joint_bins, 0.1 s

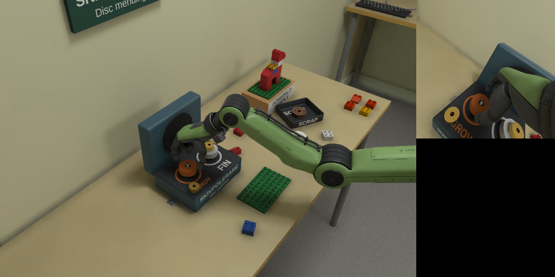R joints 65 -3 54 -78 9, 771 -109 109, 7 12 -99, 100 -7 7, 40, tips 15 9 125, 15 84 126, 6 43 74, -10 41 66. Torso joints 536. Base. Camera 451 597 848, 26 -72 -65, -94 -35 0

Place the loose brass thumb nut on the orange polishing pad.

126 125 135 120 120 80 128 127 128 128 128 128 128 128 128 128 128 128 128 128 128 128
